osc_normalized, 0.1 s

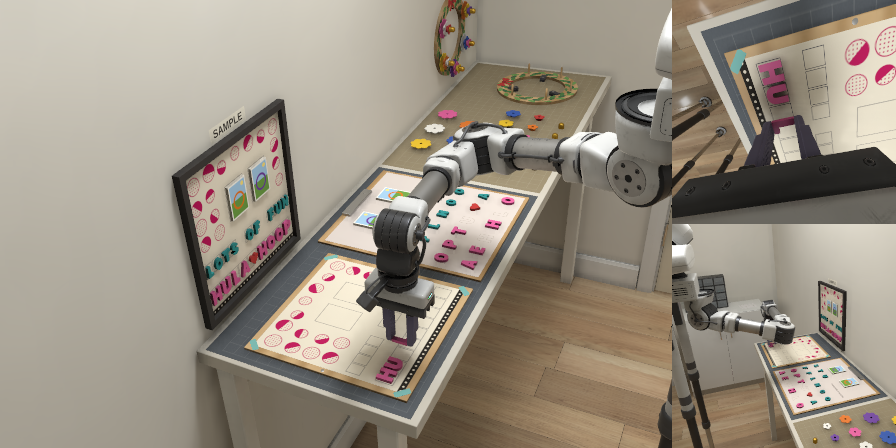R 576 234 42, 0 -1 -100, 100 0 0, 29. Base. Camera 135 1134 929, 44 -72 -54, -87 -48 -7

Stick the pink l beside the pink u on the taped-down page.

[0.000, 0.000, 0.000, 0.000, 0.000, 0.000, 0.57, 0.000, 0.000, 0.000]
